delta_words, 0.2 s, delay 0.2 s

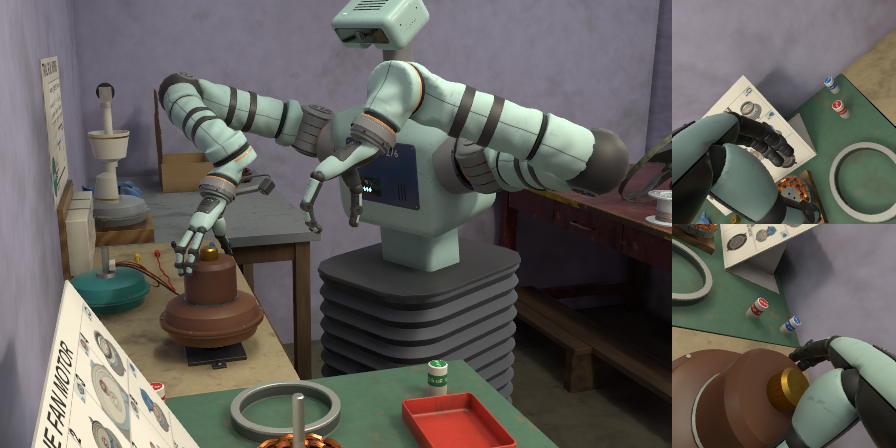R -222 368 1204, 1 100 0, -48 1 -88, 81, tips 13 -19 99, 18 97 100, 3 98 100. L -3 238 972, 0 100 0, 88 0 48, 46, tips 13 -10 105, 20 -68 105, 5 -69 105. Base. Camera 527, 0 24 97, 100 0 0

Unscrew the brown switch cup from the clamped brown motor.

R near 1 cw 49 tipleft 1t500500500i500500500m500500500 L near 1 open 1t500501500i500500500m500500500 B500500500
